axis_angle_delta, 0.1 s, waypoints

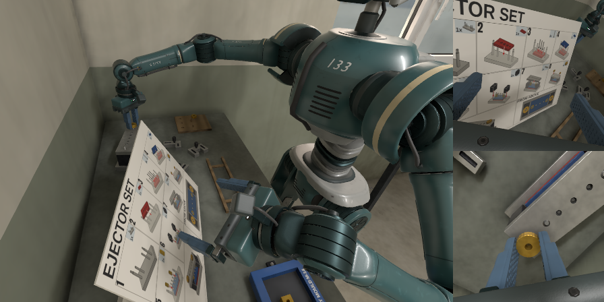R 583 -402 955, 0 0 -100, 66 75 0, 26. L 429 189 1093, 52 -75 -40, -71 -64 28, 110. Base. Camera 501 458 1424, -28 -76 -58, -95 30 7

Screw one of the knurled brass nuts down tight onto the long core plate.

right position: 0.0 0.0 -0.2; rotation: 0.59 0.05 -0.80 0.6; gripper: 0.0
left position: 0.0 0.0 0.0
base: 0.0 0.0 0.0
